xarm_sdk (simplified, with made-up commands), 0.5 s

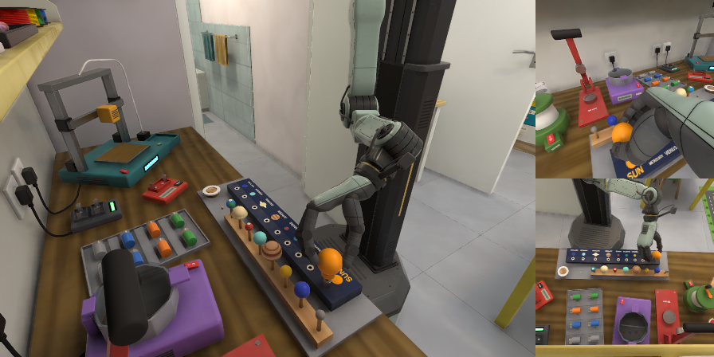R 463 472 112, 33 55 -77, 85 -53 -1, 38, tips 20 27 149, 27 83 150, 5 84 150, -16 77 145. Camera 711 796 520, -32 -80 -51, -92 38 -2
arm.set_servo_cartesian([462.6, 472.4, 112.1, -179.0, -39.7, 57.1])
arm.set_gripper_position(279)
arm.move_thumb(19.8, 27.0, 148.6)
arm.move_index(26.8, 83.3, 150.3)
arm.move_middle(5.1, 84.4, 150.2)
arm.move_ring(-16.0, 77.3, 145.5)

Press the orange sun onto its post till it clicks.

arm.set_servo_cartesian([463.2, 472.4, 95.7, -179.0, -39.8, 57.1])
arm.set_gripper_position(166)
arm.move_thumb(20.7, 43.9, 144.6)
arm.move_index(26.4, 72.9, 148.1)
arm.move_middle(5.5, 77.6, 147.9)
